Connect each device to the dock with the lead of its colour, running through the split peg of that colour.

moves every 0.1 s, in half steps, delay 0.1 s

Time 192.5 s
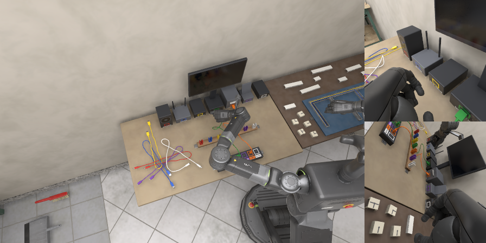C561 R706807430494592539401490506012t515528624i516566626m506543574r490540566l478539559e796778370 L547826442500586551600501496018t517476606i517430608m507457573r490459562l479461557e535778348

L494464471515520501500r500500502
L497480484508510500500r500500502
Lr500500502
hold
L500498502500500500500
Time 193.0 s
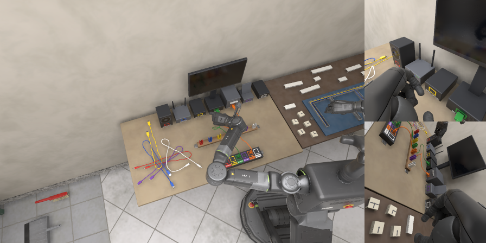C561 R706807430494592539401491506012t515528624i516566626m506543574r490540566l478539559e796778370 L545818436509580560598504481018t517476606i517430608m507456574r490459565l479461559e531779332

hold
Rt500496501i499506501
Rt500484502i499519502 L502498498
Rt500470501i499531500
Rt500466498i500532497
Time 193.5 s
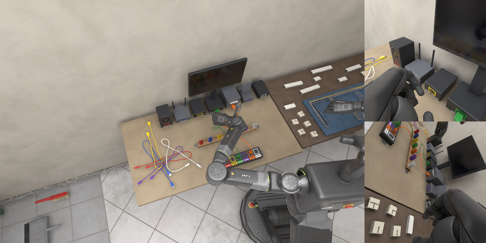C561 R706807430494592539401491506027t515519626i515578628m506543574r490540566l478539559e796778370 L545818436509580560598504481018t517476606i517430608m507456574r490459566l479461559e531779332

Rt500475497i501521496
Rt500487497
hold
hold
hold
Lt500502504i499497505
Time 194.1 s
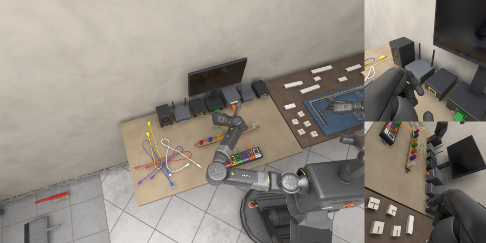C561 R706807430494592539401491506071t515488623i515604624m506543574r490540566l478539559e796778370 L545818436509580560598504481018t517476606i517430608m507456574r490459566l479461559e531779332

Lt500511513i498486514
Lt500524517i498473516
Lt499530512i500470509
Lt500525504
Lt498514500i501492499
hold
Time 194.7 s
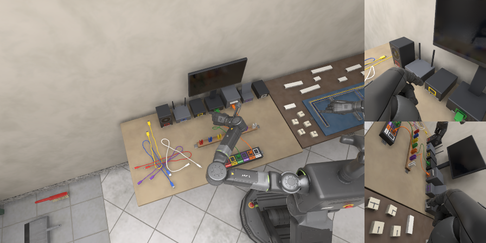C561 R706807430494592539401491506071t515488623i515604624m506543574r490540566l478539559e796778370 L545818436509580560598504481065t517506624i515396624m507456574r490459566l479461559e531779332

hold
hold
hold
R498498500498500500500t500508501i500497501 L508496500500508510500t500493501i500503501
R497500503494502501500t500513501i500491501 L515494501500518520500t500487501i500509501
R493500508490504500500t500514500i500488501 L523492501498528529500t500485501i500512501
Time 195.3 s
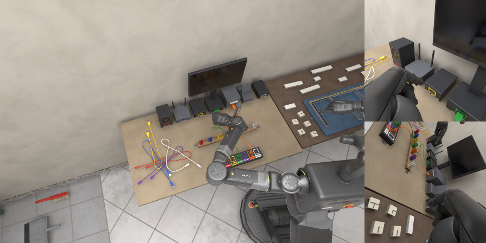C561 R705807430494592539401490507069t515490623i515603625m506543574r490540566l478539559e796778370 L546818436508580560598506479069t515510623i515397625m507456574r490459566l479461559e531779332

R492500510486506501500t500512495i500489497 L529490502499532535500t500487500i500509500
R490500510486506501500t500512489i500490491 L533490503500536539500t500488500i500505498
R490502510486506501500t501512484i500488484 L533490503499536541500t500487500i500506499
R490500510486504503500t501509487i501489485 L533490501499536541500t500494500i500510500
R490500510484506503500t501511492i501490491 L533490501501538541500t500496500i500511500
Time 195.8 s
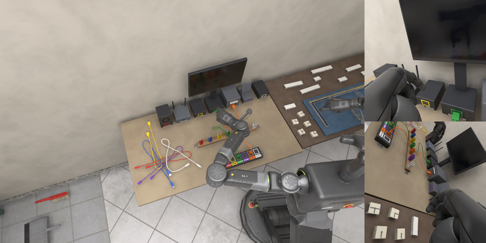C561 R703807432494596528401491512036t516512614i516583617m506543574r490540566l478539559e792777376 L553816437499581558580535452040t515489624i515411625m507456574r490459566l479461559e531780330

R490502510486506501500t501510497i501490497 L533490501501538541500t500498500i500505500
R490502510486506501500t501511499 L533490501501538541500t500502500i499500500
R490500510486506501500i501495500 L533490501499536541500t500491499i500510499m500500499r500500499l500499499
R492500510486506501500t500501500i500499500 L531492499499536541500t500499500i500502500m499500500r500501500l500499500
R490500510486504501500t499495500i500497499m500500499r500500499 L531490499501538541500t500491499i501509499
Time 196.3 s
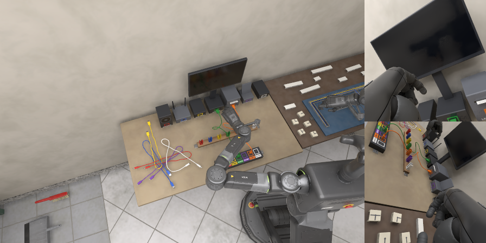C561 R700808435494599515402491519014t517527606i517569608m506543574r490540566l478539559e788777381 L561814437488579560541559430031t515485624i515422625m507456574r490459566l479461559e531781327

R490502510484504503500t499496500i500498500m499500500r500500499 L531490499501538541500t500503500i500497500r500500501
R490502510486506503500t500502500i500498500m500500501r499500500 L533490501501538541500
R492502510486506501500t500503499i500498499m500500499r500500499 L533490501499536541500
R492502510486506501500t501501500i500499500m501500500r500500501e485492516 L533490499499536541500
R492502510486506501500t501500500i500499500 L531490499501536541500
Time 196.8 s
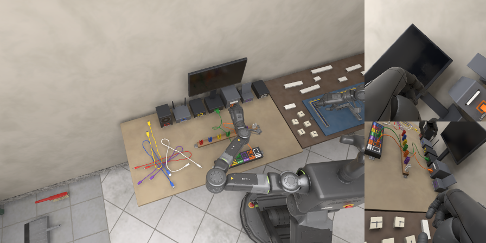C561 R697809437492600501403492524013t517526606i517566607m506543574r490540566l478539559e784777386 L569812438480573565491565424029t515483624i515424625m506456574r490460566l478460559e531782324

R490500510486506501500t501504499i501496499m500500499r500500499l501500499 L531490499501538541500
R490502508486506501500t500501500i500499500m499500500r500501500l501500500 L531490501498538539500
R490502508486506503500t500504499i501496499m500500499r500500499l500500499 L531490501498538539500
R492502510484506503500t500500501i500502501m500500501r500500501l500500501 L531492499499538541500
R492502510484506501500 L531492499499536543500e498488511
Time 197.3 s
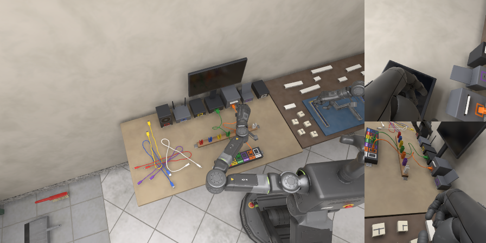C561 R694810440491599489405495531010t518529606i518564607m506543573r490540566l479539559e780777390 L577809438478566572444552435029t515484624i515423625m506456574r490460566l478460559e531781323

R492500510486506501500i499503501e490496510 L531492499501536543500e501482514
R490500510486506501500e481502516 L531490499501538543500
R490504510486504501500e481506516 L529490500499538541500
R490500510486504503500 L531490501499536541500
R493502508486506501500 L529490500500536539500
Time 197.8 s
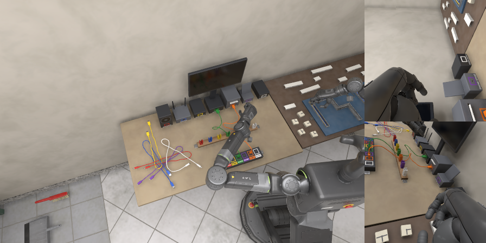C561 R691811442488596475407498536011t518529607i517566608m506543574r490540566l479539560e775777395 L584807439480557579412524460029t515484624i515423625m506456574r490460566l478460559e531777327

R495500505490504500500 L524492499499530531500
R497500505492504502500 L520492498499522525500
L512496497501512514500
R500498498
hold
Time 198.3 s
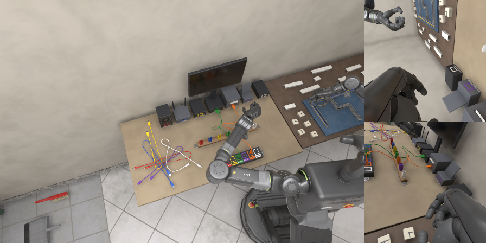C561 R690811444486593467408500539011t518529607i517566608m506543574r490540566l479539560e772778397 L590805440485553584402500482029t515484624i515423625m506456574r490460566l478460559e532771331

hold
hold
hold
R504500499
hold
R504498499
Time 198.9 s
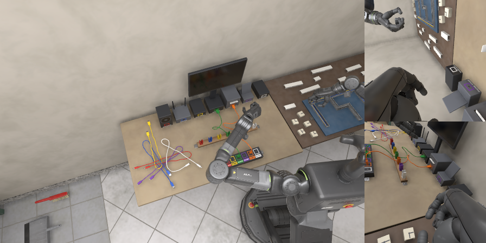C561 R690811444486593467408500539011t518529607i517566608m506543574r490540566l479539560e772778397 L590806439485553584402500482029t515484624i515423625m506456574r490460566l478460559e532772331

hold
hold
hold
B500501503
B501503512
B502506525
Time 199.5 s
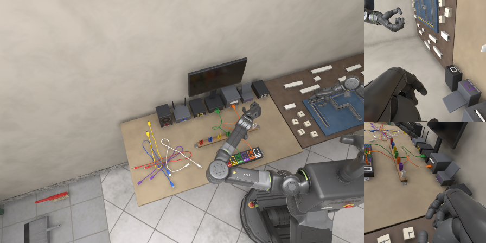C561 R690811444486593467408500539011t518529607i517566608m506543574r490540566l479539560e772778397 L590806439485553584402500482029t515484624i515423625m506456574r490460566l478460559e532772331

B503509539
B504512550
B505515560
B505517568
B505518574
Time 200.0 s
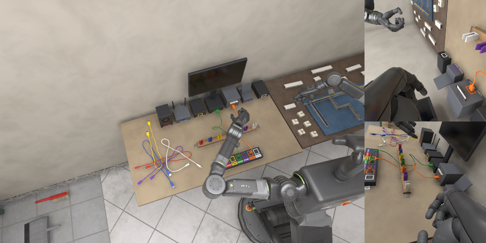C561 R665811447491593465403500525011t518529607i517566608m506543574r490540566l479539560e754778413 L567805427472553580405500467029t515484624i515423625m506456574r490460566l478460559e526772311

B506518576
B506518577
B505518576
B505517571
B505515563
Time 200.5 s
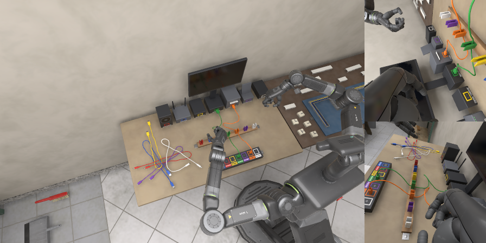C561 R619811442501593464400500497011t518529607i517566608m506543574r490540566l479539560e714778434 L530806396451553570418500442029t515484624i515423625m506456574r490460566l478460559e523772273

B504513554
B503511544
B503508532
B502504518
B501502508
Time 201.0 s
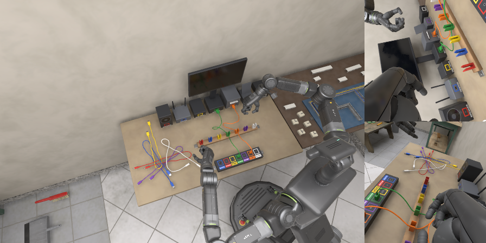C561 R590811431508593465402500478011t518529607i517566608m506543574r490540566l479539560e684778441 L511806369439553559430500428029t515484624i515423625m506456574r490460566l478460559e527772248

B502501510
B504503521
B507505536
L497500497 B510508548
B512509558
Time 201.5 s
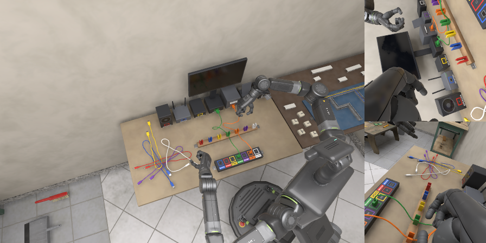C561 R580811428510593466404499472011t518529607i517566608m506543574r490540566l479539560e673778444 L506805360435552555436500423029t515484624i515423625m506456574r490460566l478460559e530772240

B513511566
B514511573
B515512575
B515512576
B515512576
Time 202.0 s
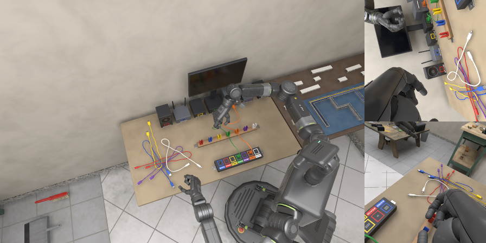C561 R545811409518593469414500449011t518529607i517566608m506543574r490540566l479539560e632778448 L490806325424553537456500410029t515484624i515423625m506456574r490460566l478460559e544772215

B514511571
B513510565
B511509556
B509507545
B507505534
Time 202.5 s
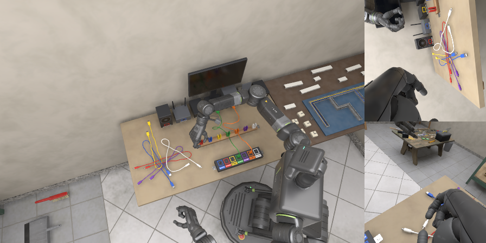C561 R516811381525593475430500429011t518529607i517566608m506543574r490540566l479539560e590778441 L484806286417553517480500402029t515484624i515423625m506456574r490460566l478460559e564772193

B504503521
hold
hold
R502502502 B500500500
R502528502
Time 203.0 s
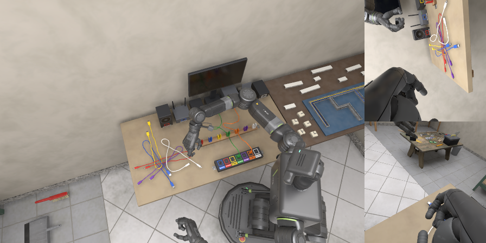C561 R509811373527593477435500424011t518529607i517566608m506543574r490540566l479539560e579778437 L484805276416553511487500401029t515484624i515423625m506456574r490460566l478460559e570772188

R500558500
R500590502
R502608502500502502500e502544502
R504620501e504546499
R503616503e501546496
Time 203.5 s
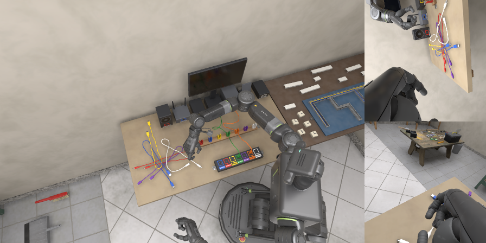C561 R509829372527593477435500424011t518529607i517566608m506543574r490540566l479539560e580786437 L484806275416553511488500401029t515484624i515423625m506456574r490460566l478460559e570772188

R502594502500500502500
R502572502502500502500
R502536500
hold
hold
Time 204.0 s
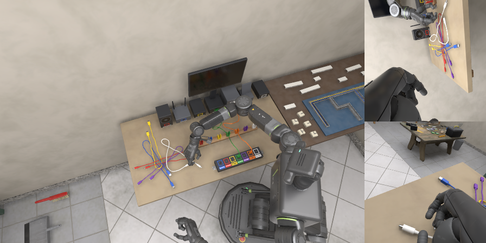C561 R509852373526594478435500424011t518529607i517566608m506543574r490540566l479539560e580795436 L484806275416553511488500401029t515484624i515423625m506456574r490460566l478460559e570772188

R502498502
R502500500
R507512496
R514524491
R520538487
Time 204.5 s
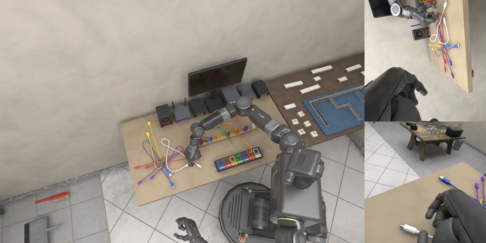C561 R510854372526594478434500424011t518529607i517566608m506543574r490540566l479539560e580795436 L484806275416553511488500401029t515484624i515423625m506456574r490460566l478460559e570772188

R519544486
R514540491
R507528496
R502514500
hold
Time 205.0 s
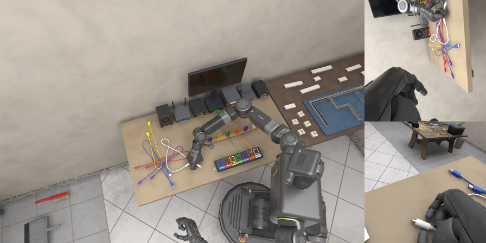C561 R513863370526594478435500424011t518529606i517566608m506543574r490540566l479539560e581800435 L484806275416553511488500401029t515484624i515423625m506456574r490460566l478460559e570772188

R502500502
hold
Rt499503500i500497500
Rt500505500i501495500
R502502500
Rt500503500i501495500
Ri500495500
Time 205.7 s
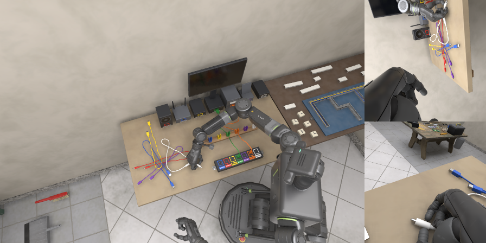C561 R513863370526594478434500424005t518532606i518562608m506543574r490540566l479539560e581801435 L484806275416553511488500401029t515484624i515423625m506456574r490460566l478460559e570772188

Ri500495500
Rt499502500i500495500
Rt500499500i500499500
Rt500505497i501496497m500500499r500500498l500500499
Rt501510494i502491494m500500497r500500497l500500497
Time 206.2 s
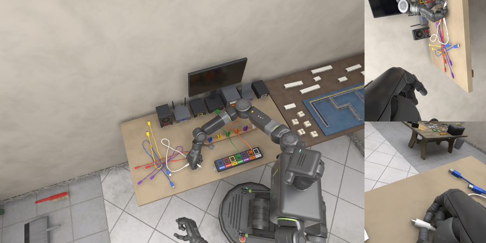C561 R513863369526594478434500425001t518533606i518557608m506543574r490540566l479539560e581801435 L484806275416553511488500401029t515484624i515423625m506456574r490460566l478460559e570772188

Rt502514492i503487492l501500497
Rt501511495i502490495m500500497r500500497
Rt501510496m500500497r500500497l501501498
Rt500508497i501492497m500500497l501500498
Rt501510495i501490495m500500497r500500497l500500498
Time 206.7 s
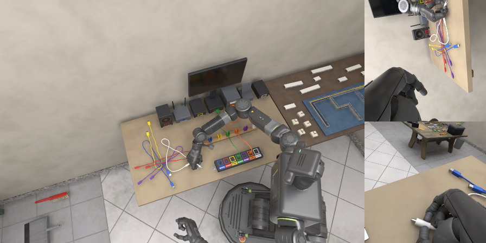C561 R513864370526594478434500424000t518535605i520556607m506543570r490540562l479540556e581801435 L484806275416553511488500401029t515484624i515423625m506456574r490460566l478460559e570772188

R502500502t501511494i501489494m500500497l500500498
Rt501513493i502488493m500500497r500501497l500500498
Rt501514493i501487492m500500497r500501497l500501498
R502496502l500501498
R502472502m500501498r500501498e501482506
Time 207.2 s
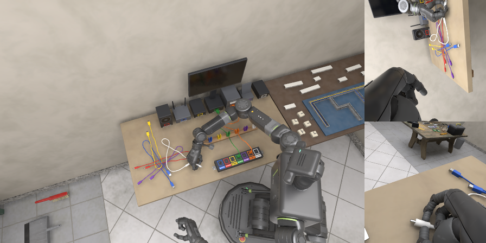C561 R513864370526594478434500424000t518535606i521556607m506543565r490541558l479540553e581801435 L484805275416553511488500401029t515484624i515423625m506456574r490460566l478460559e570772188

R500440502498502500500t502512494i502489494l500501499e505470511
R496406501492508502500t502507496i502493496m500501498r499501499l500501499e512460518
R496386499486516503500t501505497i500495497m500501499r499501499e519458522
R491388498478530503500i498494497r499502499e530464526
R487400497472540502500t501506497i499495497 Le496510501
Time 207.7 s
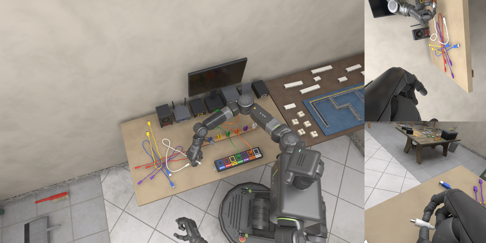C561 R512846369523593471430496429000t518535606i520556607m506545562r490542556l478542551e584793439 L484806275416553511488500401029t515484624i515423625m506456574r490460566l478460559e570772188

R485408497466546505500t501508496i501493496r500501500
R485414497466546505500t501506497i501495497 L502498502
R487416497466546505500t501507496i501493496
R487420497468546505500t501506497i501495497
R489430496470540504500 L500498502
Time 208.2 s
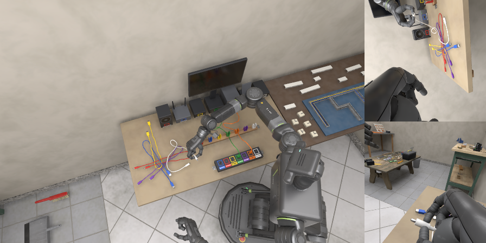C561 R507822367502581441409477466000t518535606i519556607m506545562r490543556l478542551e594787446 L484805276416553511488500401029t515484624i515423625m506456574r490460566l478460559e570773188

R489438494474534504500
R490444494476532503500
R492444493476532503500e511496504
R492442493476532503500e506532501 L502498502
R490440494476532503500e497552497 L503498503
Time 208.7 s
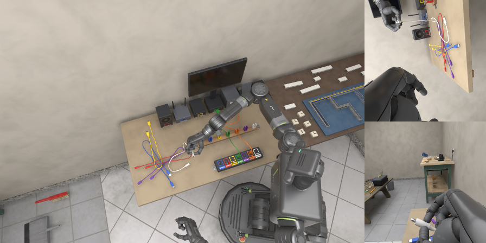C561 R503804365477565427405469503000t518535606i519556607m506545562r490543556l478542551e599782448 L484805276416553511488500401029t515484624i515423625m506456574r490460566l478460559e569773188

R489428494474538504500e486554491 L504498507
R486412493470544504500e470542484 L505496511500498500500
R484396493466548505500t501507497i501493496e451524474 L505496515
R486390491464548506500t501509496i501492495e435510467 L509498521500496500500
R485382489464546506500t501510495i502490494e421492458 L510496526500496500500
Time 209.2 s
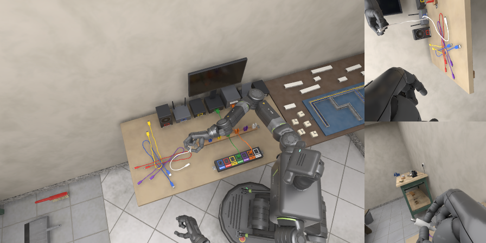C561 R498783364448545427414472544000t518535606i519556607m506545562r490543556l478542551e594792445 L485805278416553510489500401029t515484624i515423625m506456574r490460566l478460559e568772188

R485380487466546505500t501512494i502489494e408472444 L511498530500496500500
R487374487468544505500t502513493i503488493e404454435 L514496536500496500500
R487374487472542504500t502514493i502487492e408440428 L517498539500496500500
R487374488474538504500t502512494i501489493e420426423 L518496543500494500500
R489374488475536506500t502513493i503488492e433416420 L518494545500494500500
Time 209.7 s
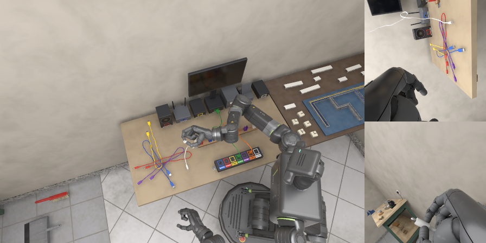C561 R493751361420522444441487580000t519536606i519556607m506545562r490543556l478542551e571784430 L487805286415553506492500400029t515484624i515423625m506456574r490460566l478460559e563770192

R492378490476536503500t501511494i502489493e445412418 L519496547500494500500
R492384490478532503500t502513493i503488492e457414417 L519494547500494500500
R494406491482526504500t501511494i502489493e475426434 L514494538500494500500
R497430497486520503500t501510495i500490494e485446450 L512496528
R500462500t500505498i501495497r500500499 L507498515
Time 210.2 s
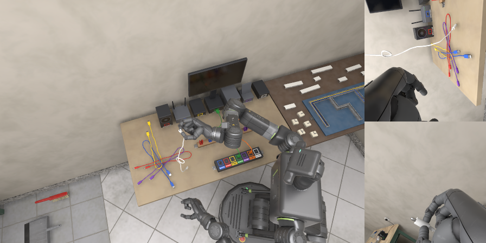C561 R489720359406510467467504594000t519536606i519556607m506545562r490543556l478542551e558763410 L491804297415553502498500400029t515484624i515423625m506456574r490460566l478460559e553768199

hold
Rt501505497i498494496
hold
L502496502
hold
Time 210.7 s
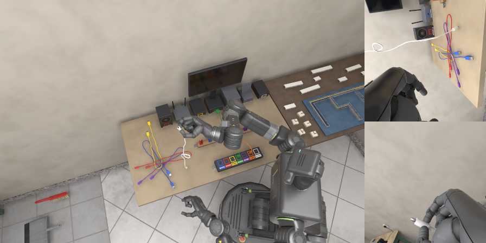C561 R489716359405509471471507596000t519535606i519556607m506545562r490543555l478542551e557759407 L492804299415553501499500400029t515484624i515423625m506456574r490460566l478460559e552768200

hold
L502498502
hold
hold
hold
